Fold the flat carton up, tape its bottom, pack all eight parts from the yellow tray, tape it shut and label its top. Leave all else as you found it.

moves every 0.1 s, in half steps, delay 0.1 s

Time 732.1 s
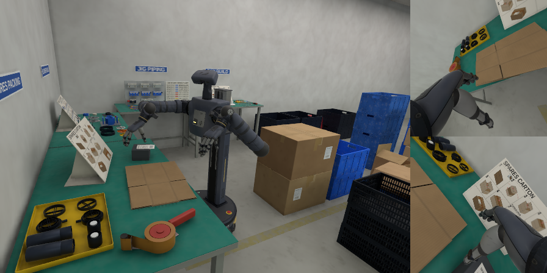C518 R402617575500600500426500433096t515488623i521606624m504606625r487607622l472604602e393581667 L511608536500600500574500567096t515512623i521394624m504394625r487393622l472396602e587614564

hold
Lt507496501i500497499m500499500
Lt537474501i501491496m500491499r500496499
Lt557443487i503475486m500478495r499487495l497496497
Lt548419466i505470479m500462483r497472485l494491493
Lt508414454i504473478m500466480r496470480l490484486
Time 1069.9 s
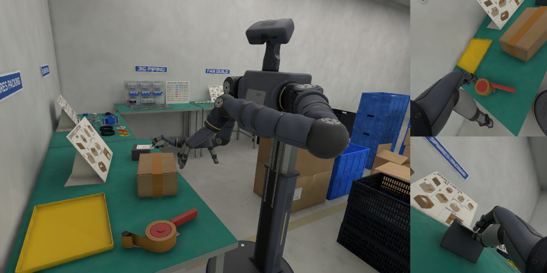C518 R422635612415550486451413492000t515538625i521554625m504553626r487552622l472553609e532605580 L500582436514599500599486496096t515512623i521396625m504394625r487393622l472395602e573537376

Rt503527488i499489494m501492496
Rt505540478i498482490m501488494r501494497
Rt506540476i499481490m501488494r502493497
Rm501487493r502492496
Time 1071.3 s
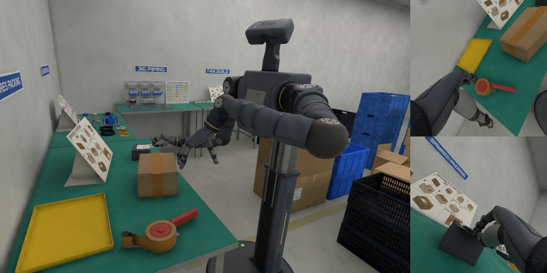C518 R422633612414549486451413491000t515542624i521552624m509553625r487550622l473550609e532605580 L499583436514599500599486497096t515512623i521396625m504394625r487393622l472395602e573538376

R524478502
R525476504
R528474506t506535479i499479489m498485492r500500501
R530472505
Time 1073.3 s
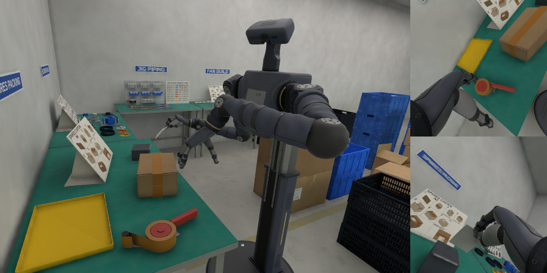C518 R444600616415550486451413492000t515544623i520553625m506553625r488544620l473550609e563600587 L500582436514599500599486496096t515512623i521396625m504394625r487393622l472395602e573537376

hold
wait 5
Rt508534480m499484491
hold
hold
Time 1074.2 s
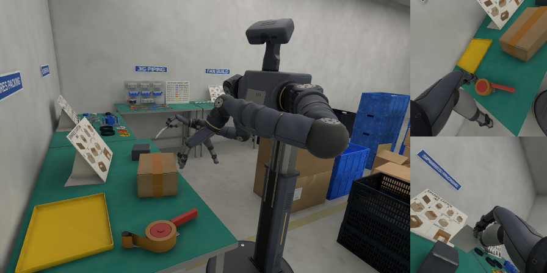C518 R444600616415550486451413492000t515544623i520553625m506553625r488544620l473550609e563600587 L500582436514599500599486496096t515512623i521396625m504394625r487393622l472395602e573537376

hold
hold
hold
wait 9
Rt507533481m500485492
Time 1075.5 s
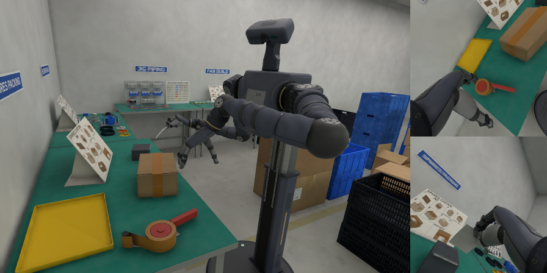C518 R444600616415550486451413492000t516544623i520553625m505552625r488544620l473550609e563600587 L500582436514599500599486496096t515512623i521396625m504394625r487393622l472395602e573537376

hold
hold
Rm501489493
hold
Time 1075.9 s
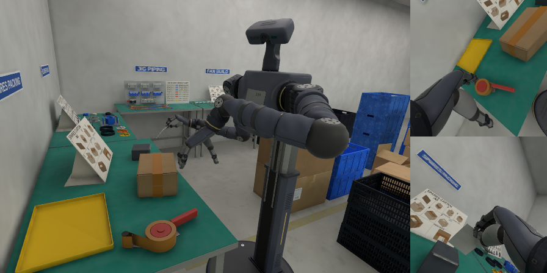C518 R444600616415550486451413492000t516544623i520553625m503551625r488544620l473550609e563600587 L500582436514599500599486496096t515512623i521396625m504394625r487393622l472395602e573537376

Rt506533481i499478488m502491495
Rm503493497
hold
Rm502490494
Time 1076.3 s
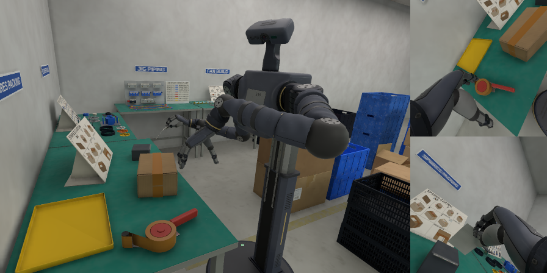C518 R444600616415550486451413492000t516545623i521554625m503552625r488544620l473550609e563600587 L500582436514599500599486496096t515512623i521396625m504394625r487393622l472395602e573537376

Rt505531482m502488493
hold
hold
Rt504531482i498477488m500486491
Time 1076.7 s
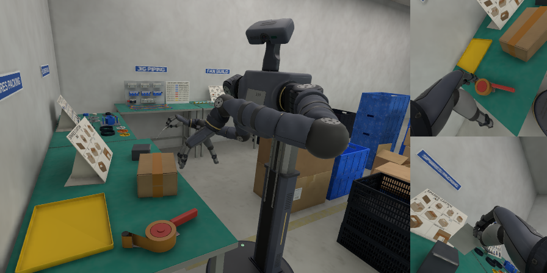C518 R444600616415550486451413492000t517545623i521554625m505552625r488544620l473550609e563600587 L500582436514599500599486496096t515512623i521396625m504394625r487393622l472395602e573537376

hold
hold
Rt503531482i497478489m500485491
hold
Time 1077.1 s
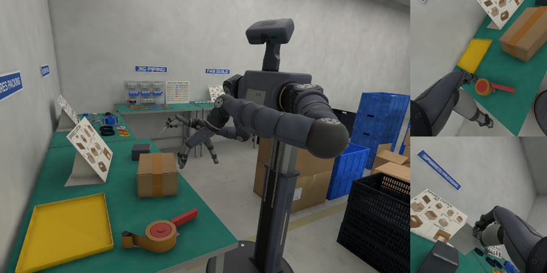C518 R444600616415550486451413492000t518544623i522554625m506552625r488544620l473550609e563600587 L500582436514599500599486496096t515512623i521396625m504394625r487393622l472395602e573537376

Rm500487492
Rt503531482i497478488m502490494
Rm501487492
Rm499484490
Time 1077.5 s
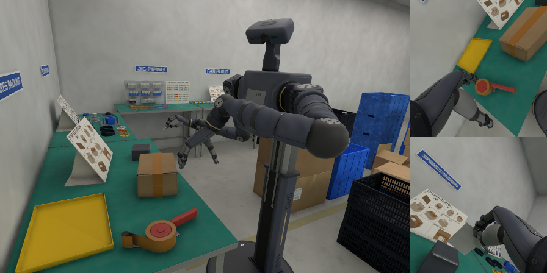C518 R444600616415550486451413492000t518544623i522554625m506552625r488544620l473550609e563600587 L500582436514599500599486496096t515512623i521396625m504394625r487393622l472395602e573537376

Rm501487492
Rm502489494
hold
Rt502531483m501488493
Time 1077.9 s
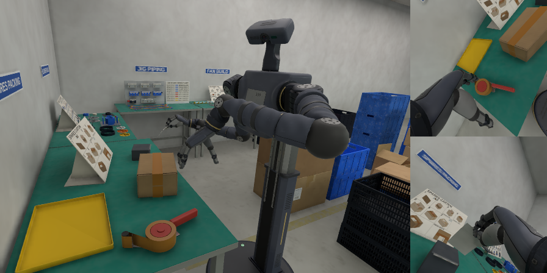C518 R444600616415550486451413492000t517545623i522554625m505552625r488544620l473550609e563600587 L500582436514599500599486496096t515512623i521396625m504394625r487393622l472395602e573537376

Rm500485491
hold
Rm503490494
hold
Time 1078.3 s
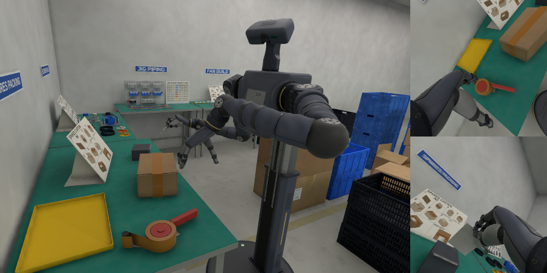C518 R444600616415550486451413492000t516544623i522554625m502551625r488544620l473550609e563600587 L500582436514599500599486496096t515512623i521396625m504394625r487393622l472395602e573537376

Rm502489493
Rm500485491
hold
hold
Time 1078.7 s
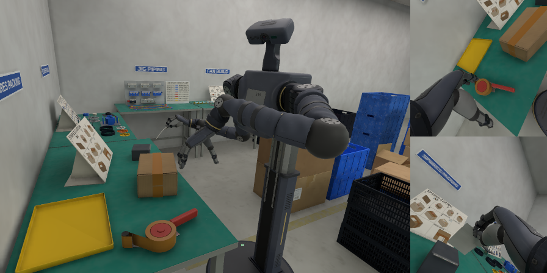C518 R444600616415550486451413492000t517544623i522554625m505552625r488544620l473550609e563600587 L500582436514599500599486496096t515512623i521396625m504394625r487393622l472395602e573537376

hold
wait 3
R507492452501476499500 L487514526500510500500
R513482403504452499500 L473528553500520500500
R512480390504442499500e500480541 L467532564500526500500
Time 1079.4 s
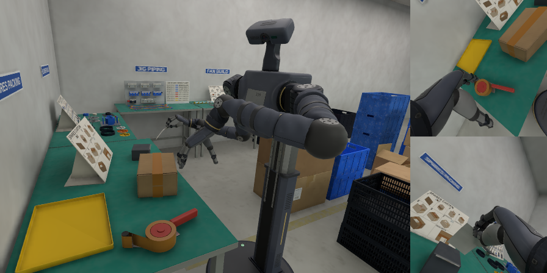C518 R445599611416550479451414488000t517544623i522554625m506552625r488544620l473550609e564599588 L499584438514599499599486493096t515512623i521396625m504394625r487393622l472395602e571538377

R510482389504438499500e487478551 L467532564500528500500
R512482387506436497500 L468532566500530500500
R512482387506436497500t501530483m500485490 L468532563500532500500
R510484386506436497500 L468532563501532501500
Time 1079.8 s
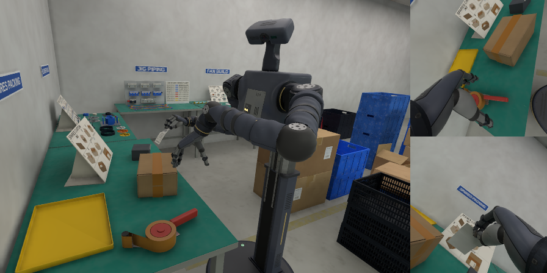C518 R448595585434553447462415464000t517544623i522554625m506552625r488544620l473550609e561595598 L491591452514599496595485473096t515512623i521396625m504394625r487393622l472395602e557543383

R509484384507436496500m500486491e431482546 L468532563501532501500
R509484384507436496500i497477488m502488493e417480543 L468534563500532503500
R510486383507436496500e404484530 L467534564500534503500
R511486380509438495500m499484490e393486515 L467532564500532500500
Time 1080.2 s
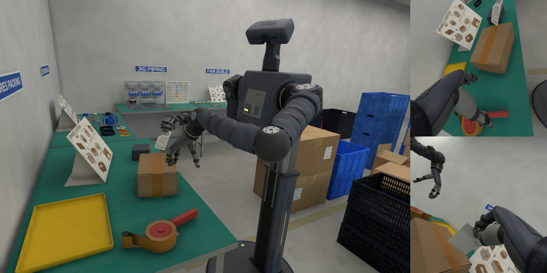C518 R452592559467558425482418445000t517544623i522554625m507552625r488544620l473550609e546592607 L484598466512599493585486450096t515512623i521396625m504394625r487393622l472395602e545548392

R511488380509440495500m497482488e387486500 L467532564500530500500
R509490379509444495500m499483490e384490483 L468534566501528501500
R509490387507450496500i498476487m501487492e391494469 L470532561501524501500
R506494431504470496500e433496475 L482518536501514501500
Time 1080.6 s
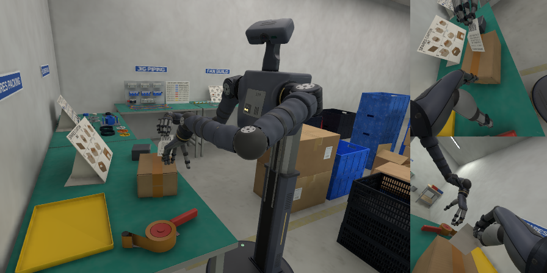C518 R455590532505563423506422437000t516544623i521554625m504551624r488544620l473550609e522589607 L477606481510599490571485431096t515512623i521396625m504394625r487393622l472395602e534552403

Ri498476487m502489494 L494504511
Rm503491495
R503496500499500501500
Rm502488493
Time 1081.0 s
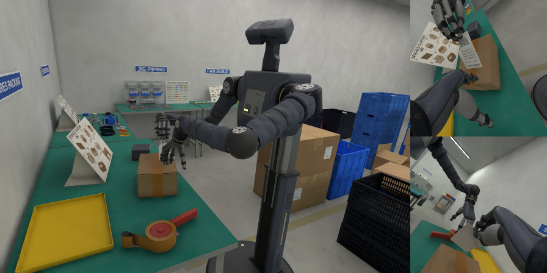C518 R457590524516565425513424437000t516544623i521554625m503552625r488544620l473550609e514589604 L474608486509599490566486426096t515512623i521396625m504394625r487393622l472395602e531553407

Rm501486492
Rm500484490
R499500499m498483489
R499500499m501486492 L500500497
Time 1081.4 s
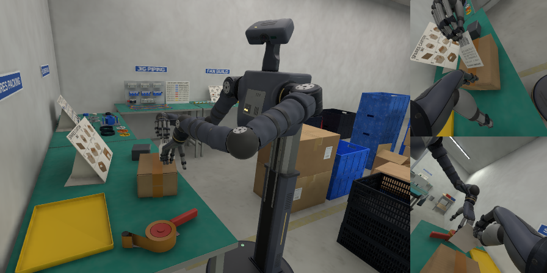C518 R456590524516564425513423437000t516544623i521554625m505552625r488544620l473550609e514589603 L474609486509599490566486426096t515512623i521396625m504394625r487393622l472395602e531553407

R499500499t502530484m501487493
Rm502488494
Rm502487493
Rm499483489
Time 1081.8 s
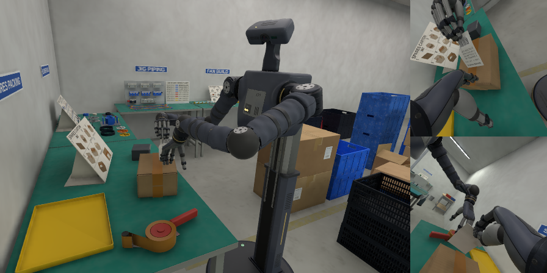C518 R456590523516564425513423437000t516544623i521554625m507552625r488544620l473550609e513589603 L474609485509599490566486426096t515512623i521396625m504394625r487393622l472395602e531553407

Rm502488493
Rt502530483m503491495
Rm502489494
hold
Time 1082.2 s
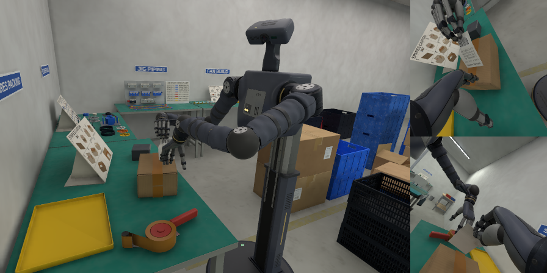C518 R456590523516564425513423437000t515544623i521554625m502552625r488544620l473550609e513589603 L474609486509599490566486426096t515512623i521396625m504394625r487393622l472395602e531553407

hold
Rm504490494
hold
hold
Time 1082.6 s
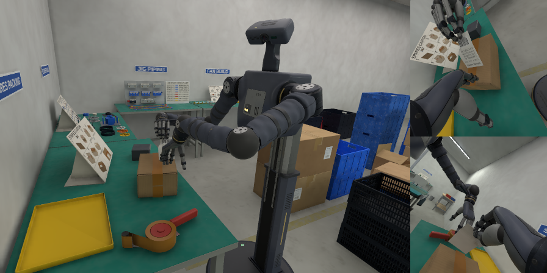C518 R456590523516564425513423437000t516544623i521554625m504552625r488544620l473550609e513589603 L474609486509599490566486426096t515512623i521396625m504394625r487393622l472395602e531553407

Rt501529484m501485491
Rm500484490
R498510510500492508500m501485491
R498522518500484514500m503488494
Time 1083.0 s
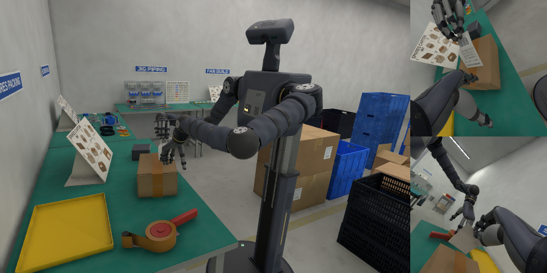C518 R456590524516564425515423437000t515544623i521554625m502552625r488544620l473550609e513589603 L474609485509599490566486426096t515512623i521396625m504394625r487393622l472395602e531553407

R500530514501488510500
R498532504m501485491
R500532500503498503500m499483489
R501530501504498502500m500484490 L500500503
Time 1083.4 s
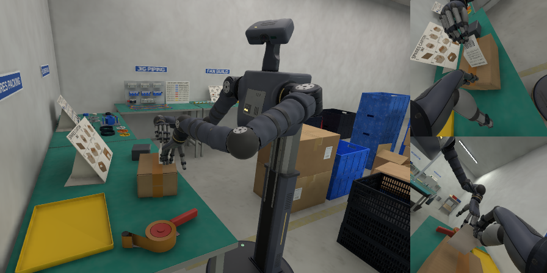C518 R456597526517566426524425438000t515544623i521554625m504552625r488544620l473550609e511589601 L474609486509599490566486426096t515512623i521396625m504394625r487393622l472395602e531553407

R500530508508500500500m502488493 L497502517
R497530517513500502500 L493504531
R494528522514500503500 L493504539
R495526524514500503500 L493506542e478498532
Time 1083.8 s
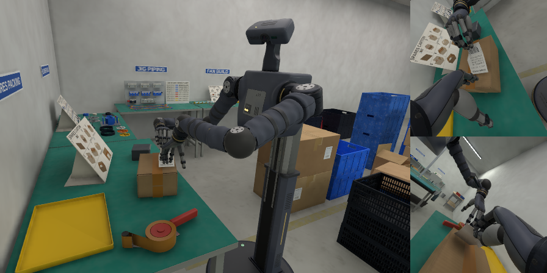C518 R455604529516571432525430433000t515544623i521553625m503552625r488544620l473550609e511589602 L473609490509599490566486426096t515512623i521396625m504394625r487393622l472395602e529554410

R498528521514500503500 L492508541
R498530518513500505500 L492508538
R497530517511500503500 L492510538
R495530518511500503500 L492512538
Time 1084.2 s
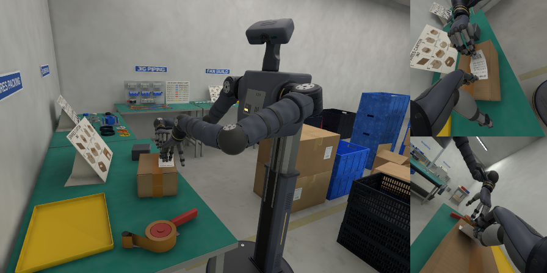C518 R454610534514578439527438427000t515544623i521553625m503552625r488544620l473550609e511587604 L471611499510599490566486426096t515512623i521396625m504394625r487393622l472395602e525554417

R495530518511500503500 L492512538
R497528517510500502500m502487492 L493512537
R498522513508500500500 L496520528
L497532517
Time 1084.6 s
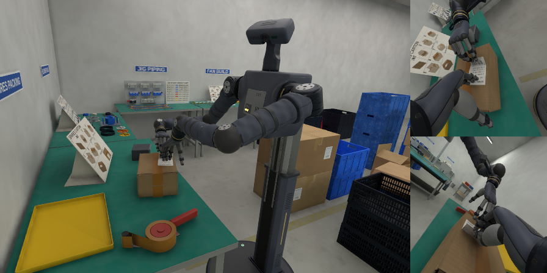C518 R454616538513582445528443423000t515544623i521554625m502552624r488546620l473550609e511586605 L469614507509599490566486426096t515512623i521396625m504394625r487393622l472395602e522556425

Rm504490495r501496498 L496528507
L496516501
Rm502488494 L499510499
Rm500485492r501496498 L499508499
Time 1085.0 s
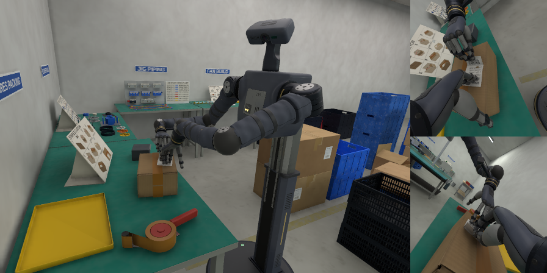C518 R454616538513583445528444422000t516544623i521554625m506552624r488546620l473550609e511585605 L469619509509599490566486426096t515512623i521396625m504394625r487393622l472395602e522559428

Rm501487493 L499508499
Rt501530484m503490495r501495497
Lm500499501
L500506497
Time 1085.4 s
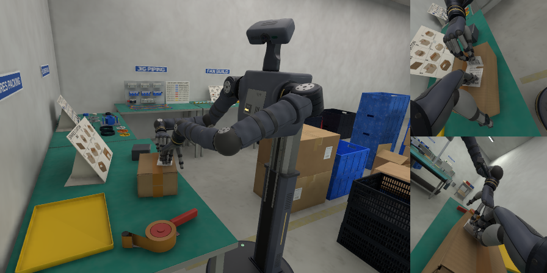C518 R454616538513583445528444422000t516544623i521554625m504552624r488545620l473550609e511585605 L469619509508599491566488426096t515512623i521396625m504394625r487393622l472395602e522560428

Rm500486492
hold
hold
Rm501488494
